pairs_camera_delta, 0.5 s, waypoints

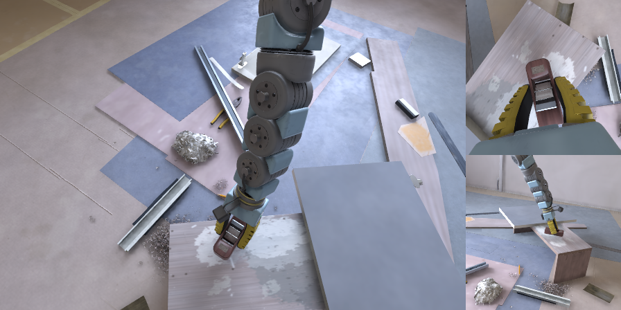R -3 192 618, -27 78 56, -84 -47 25, 41. Base. Camera 902, 5 -53 -85

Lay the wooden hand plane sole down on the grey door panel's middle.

position x=+12 y=-2 z=-5 rotation rx=+0.1 ry=-0.5 rz=-0.8 grip=-13 | base forward=+0 left=+0 turn_left=+0.0
